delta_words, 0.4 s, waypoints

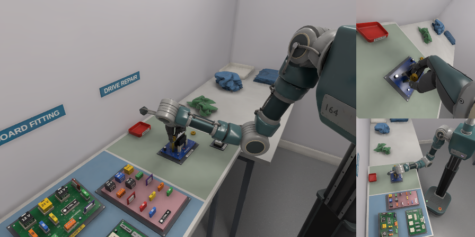R -18 580 770, 1 100 0, 28 -1 96, 21, tips 15 29 125, 24 64 125, 7 65 126, -10 40 66, -22 39 60. Base. Camera 681, 0 53 85, 100 -1 0

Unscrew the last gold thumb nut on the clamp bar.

R away 1 tipaway 0 close 17t501517495i499494498m499493497r500500497l501500498 B500500500
